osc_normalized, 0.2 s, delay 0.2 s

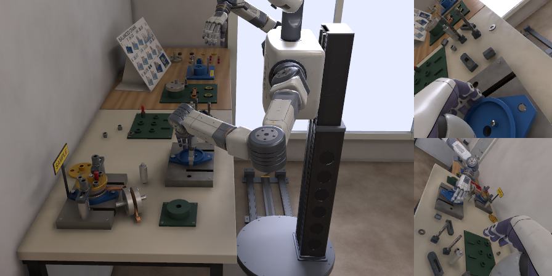R 316 -324 281, 10 29 -95, 33 89 30, 96, tips 15 -12 123, 21 106 124, 4 106 125, -13 107 122, -28 104 102. L 393 234 50, -1 -1 -100, -2 100 -1, 89, tips 15 8 124, 21 -96 126, 4 -97 125, -12 -92 121, -27 -92 108. Camera 279 1551 842, 4 -88 -48, -100 -4 -1

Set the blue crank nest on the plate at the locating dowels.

[0.000, 0.000, 0.000, 0.000, 0.000, 0.000, -1.00, 0.000, 0.000, 0.000, 0.000, 0.000, 0.000, 0.000, 0.000, 0.000, 0.000, 0.000, 0.000, 0.000, 0.000, 0.000, 0.004, 0.003, -0.015, 0.000, 0.000, 0.000, -0.55, 0.000, 0.000, 0.000, 0.000, 0.000, 0.000, 0.000, 0.000, 0.000, 0.000, 0.000, 0.000, 0.000, 0.000, 0.000]
